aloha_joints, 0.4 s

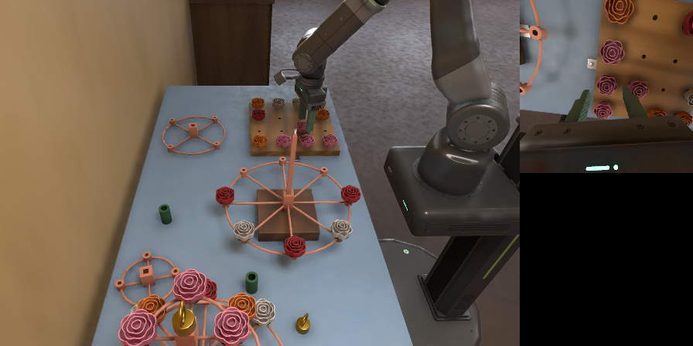R joints 24 37 106 0 37 -38, 390 -221 109, 0 1 -100, 22 -97 -1, 52. Torso joints 467. Base. Camera 571 662 727, -4 -73 -68, -100 4 2
[0.428, 0.640, 1.858, 0.007, 0.647, -0.658, 0.48, 0.467, 0.000, 0.000, 0.000]

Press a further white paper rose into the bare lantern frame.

[0.588, 0.759, 1.624, -0.002, 0.759, -0.812, 0.48, 0.467, 0.000, 0.000, 0.000]
